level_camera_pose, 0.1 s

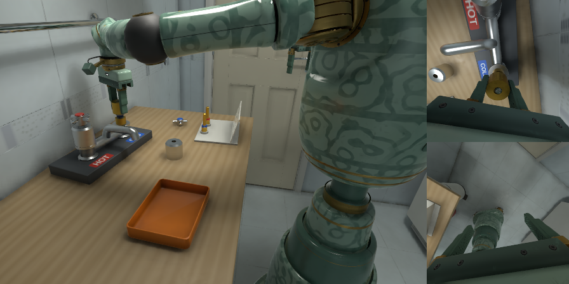R 361 205 1094, 0 100 0, 81 0 58, 110. L -284 281 772, 0 100 0, -76 0 65, 40. Base. Camera 409, 2 45 89, 100 -3 0
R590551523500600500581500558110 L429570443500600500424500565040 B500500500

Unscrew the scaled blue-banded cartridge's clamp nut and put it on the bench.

L429562443500600500424500565001
